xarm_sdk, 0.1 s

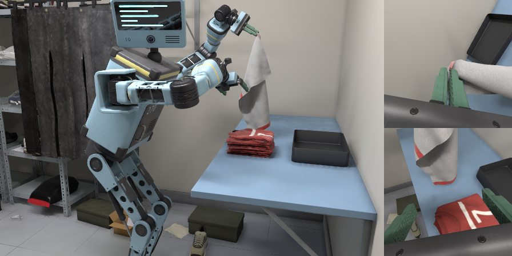R 484 96 1114, 34 74 -58, 94 -25 22, 108. L 539 325 1384, 87 -12 -49, -50 -22 -84, 5. Base. Camera 785 -1577 1361, -29 93 -25, 96 30 0
right.set_servo_cartesian([483.6, 96.3, 1114.2, 158.9, -51.5, 91.7])
right.set_gripper_position(831)
left.set_servo_cartesian([539.0, 325.5, 1384.0, -120.1, -14.7, -89.5])
left.set_gripper_position(37)
base.move(0.0, 0.0, 0.0)

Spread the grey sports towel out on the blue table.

right.set_servo_cartesian([483.5, 96.3, 1114.2, 158.9, -51.5, 91.7])
left.set_servo_cartesian([538.9, 325.5, 1384.3, -120.0, -14.7, -89.5])
left.set_gripper_position(0)
base.move(0.0, -0.1, 0.0)
